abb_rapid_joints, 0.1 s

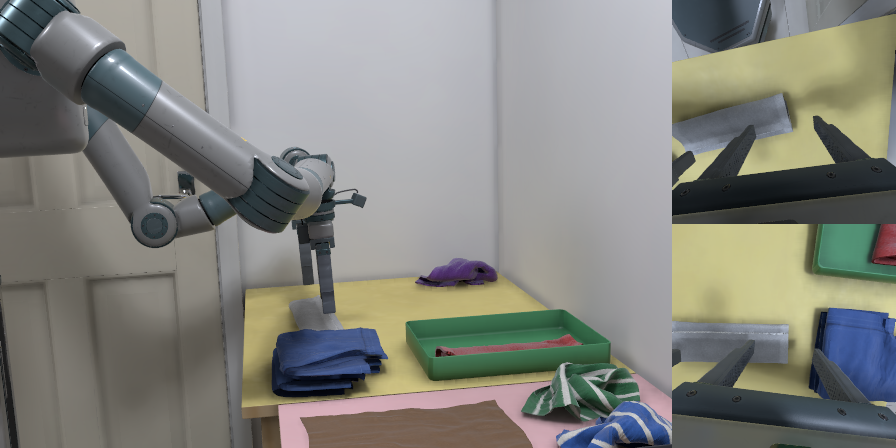R joints 48 23 -72 95 49 -92 -100, 560 -87 849, 5 -2 -100, -26 -96 1, 100. L joints 22 -4 -8 93 -1 -112 -6, 589 149 849, 5 -1 -100, 26 96 0, 100. Torso joints 866. Base. Camera 106 -1528 1267, 31 93 -17, 95 -32 -5
T_ROB_R: MoveAbsJ [47.9,22.9,-71.8,95.2,48.8,-92.0,-99.7], vmax, fine, tool0;
T_ROB_R: g_MoveTo 100.4;
T_ROB_L: MoveAbsJ [21.7,-4.4,-8.2,93.0,-0.9,-112.0,-6.4], vmax, fine, tool0;
T_ROB_L: g_MoveTo 100.4;
Set_torso [865.8];
Set_base [0.0,0.0,0.0];

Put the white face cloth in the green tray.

T_ROB_R: MoveAbsJ [48.9,23.5,-73.4,95.8,49.9,-90.9,-106.1], vmax, fine, tool0;
T_ROB_L: MoveAbsJ [21.1,-5.9,-6.2,93.7,-3.0,-112.3,-1.1], vmax, fine, tool0;
Set_base [-0.1,0.0,0.0];
